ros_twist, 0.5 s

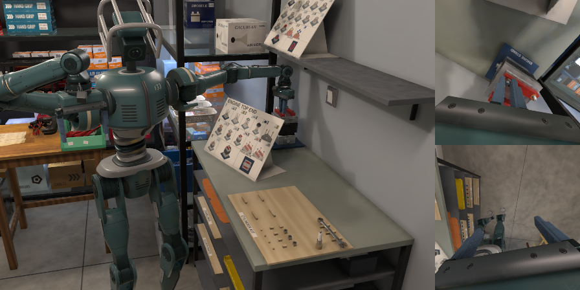R 359 -298 418, 0 0 -100, 0 -100 0, 110. L 50 812 200, 2 0 -100, -100 0 -2, 12. Base. Camera 1442 -601 842, -75 54 -40, 58 82 1

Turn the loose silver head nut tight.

right_twist: {linear: {x: 0.000, y: 0.000, z: 0.000}, angular: {x: 0.00, y: 0.00, z: 0.00}}
right_gripper: {position: 0.110}
left_twist: {linear: {x: 0.000, y: 0.000, z: -0.001}, angular: {x: 0.00, y: 0.00, z: 0.07}}
left_gripper: {position: 0.022}
cmd_vel: {linear: {x: 0.000, y: 0.000}, angular: {z: 0.000}}
